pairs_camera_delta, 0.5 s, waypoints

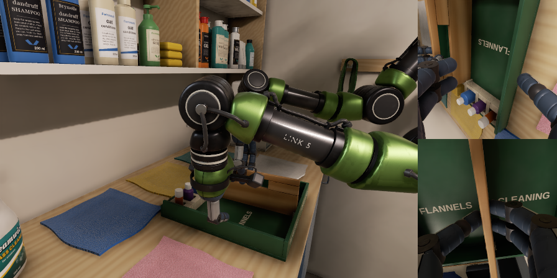R 100 87 696, 6 95 29, 49 -28 82, 4, tips 0 -12 144, 12 9 146, -12 9 146. L 45 120 518, 32 51 80, -35 84 -41, 67, tips 0 42 145, 12 -41 147, -12 -41 146. Base. Camera 386, 2 -96 -27

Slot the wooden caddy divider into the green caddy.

R: position x=-1 y=+6 z=+1 rotation rx=+0.0 ry=+0.1 rz=-0.2 grip=-4 thumb thumb_x=+0 thumb_y=+20 thumb_z=-10 index index_x=+0 index_y=-18 index_z=-9 middle middle_x=+0 middle_y=-19 middle_z=-10 | L: position x=+0 y=+0 z=+0 grip=+1 thumb thumb_x=+0 thumb_y=+0 thumb_z=+0 index index_x=+0 index_y=+0 index_z=+0 middle middle_x=+0 middle_y=+0 middle_z=+0
